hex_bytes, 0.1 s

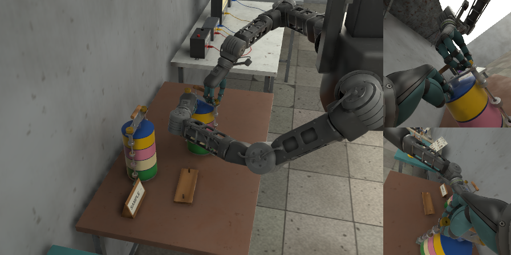R 87 848 1380, 0 100 0, -77 0 -64, 20, tips 16 29 124, 25 64 126, 6 64 126, -10 43 56. L -3 889 1386, 12 73 67, -13 68 -72, 0, tips 15 -46 120, 24 -49 125, 6 -51 126, -10 -41 63. Base. Camera 1125, -1 58 81, 100 1 0

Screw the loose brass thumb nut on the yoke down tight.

8027FD8047FE7FE676BDD7FD7E5803801818801800816802800800800800800800800800800FFF800800800800800800800800800800800800800800800
